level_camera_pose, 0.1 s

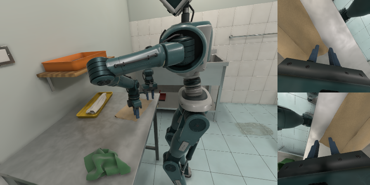R 42 477 902, 0 100 0, -95 0 -30, 32. L -63 477 688, 0 100 0, 36 0 -93, 32. Base. Camera 1330, -4 42 91, 99 10 0
R510619476500600500405500470032 L484619422500600500536500407032 B500500500

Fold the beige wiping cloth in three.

R511619475500600500410500457032 L485619422500600500522500403032
